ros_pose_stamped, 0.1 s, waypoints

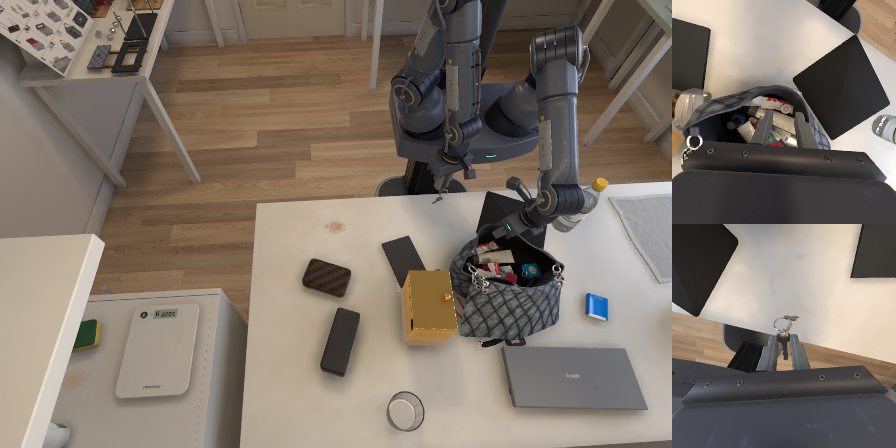R 290 -124 861, 0 0 -100, 35 -94 0, 17. L 477 2 888, -24 -11 -97, -43 90 0, 30. Base. Camera 962 -458 1746, -52 1 -85, 4 100 -1
right_pose: {position: {x: 0.2904, y: -0.1237, z: 0.8612}, orientation: {x: 0.984, y: 0.180, z: -0.001, w: 0.002}}
right_gripper: {position: 0.0174}
left_pose: {position: {x: 0.4767, y: 0.0021, z: 0.8876}, orientation: {x: 0.218, y: -0.967, z: 0.026, w: 0.128}}
left_gripper: {position: 0.0305}
base: {forward: 0.0000, left: 0.0000, turn_left: 0.000}

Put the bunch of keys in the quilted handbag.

right_pose: {position: {x: 0.2963, y: -0.1204, z: 0.8735}, orientation: {x: 0.984, y: 0.176, z: 0.000, w: 0.001}}
right_gripper: {position: 0.0151}
left_pose: {position: {x: 0.4798, y: 0.0063, z: 0.8968}, orientation: {x: 0.222, y: -0.966, z: 0.026, w: 0.127}}
left_gripper: {position: 0.0684}
base: {forward: 0.0004, left: 0.0005, turn_left: -0.001}
